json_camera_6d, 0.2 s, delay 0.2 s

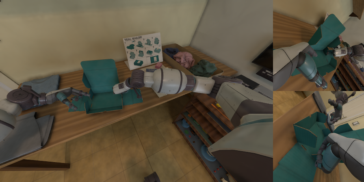R -120 10 717, -7 20 98, -99 11 -9, 0, tips 25 47 132, 28 65 136, 9 55 79. L -342 59 566, 89 44 13, -15 55 -83, 76, tips 21 7 153, 21 -123 155, 8 -55 93. Base. Camera 590, 0 -65 -76
{"right": {"position": [-0.120, 0.010, 0.717], "rotation": [0.124, 0.974, -0.190, -0.990, 0.108, -0.095], "gripper": 0.000, "thumb": [0.025, 0.047, 0.132], "index": [0.028, 0.065, 0.136], "middle": [0.009, 0.055, 0.079]}, "left": {"position": [-0.342, 0.059, 0.566], "rotation": [0.436, -0.713, -0.549, -0.147, 0.545, -0.825], "gripper": 0.076, "thumb": [0.021, 0.007, 0.153], "index": [0.021, -0.123, 0.155], "middle": [0.008, -0.055, 0.093]}, "base": [0.000, 0.000, 0.000]}

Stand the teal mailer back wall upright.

{"right": {"position": [-0.119, 0.011, 0.720], "rotation": [0.126, 0.973, -0.192, -0.990, 0.110, -0.091], "gripper": 0.000, "thumb": [0.026, 0.060, 0.126], "index": [0.031, 0.050, 0.126], "middle": [0.009, 0.056, 0.079]}, "left": {"position": [-0.349, 0.062, 0.573], "rotation": [0.264, -0.854, -0.448, -0.141, 0.425, -0.894], "gripper": 0.076, "thumb": [0.022, 0.007, 0.154], "index": [0.022, -0.123, 0.155], "middle": [0.008, -0.054, 0.093]}, "base": [0.000, 0.000, 0.000]}
